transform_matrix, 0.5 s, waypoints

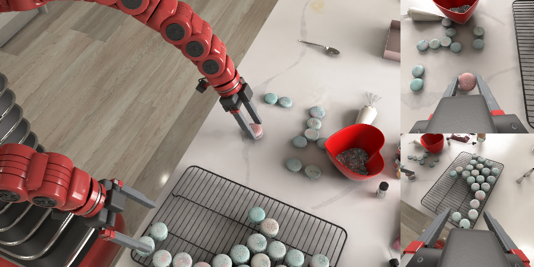R 676 -186 156, 50 32 -81, 38 -92 -13, 80. L 750 219 54, 48 4 -88, 8 -100 -1, 42. Camera 991 -547 988, -30 57 -77, 90 43 -3
right matrix: 0.779 0.379 0.500 0.676 0.241 -0.917 0.319 -0.186 0.579 -0.128 -0.805 0.156; gripper: 0.080
left matrix: 0.873 0.076 0.481 0.750 0.064 -0.997 0.042 0.219 0.483 -0.006 -0.876 0.054; gripper: 0.042

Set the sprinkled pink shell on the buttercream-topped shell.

right matrix: 0.779 0.379 0.500 0.676 0.241 -0.917 0.319 -0.185 0.579 -0.128 -0.805 0.156
left matrix: 0.879 -0.059 0.474 0.747 -0.052 -0.998 -0.028 0.242 0.475 0.000 -0.880 0.046; gripper: 0.039
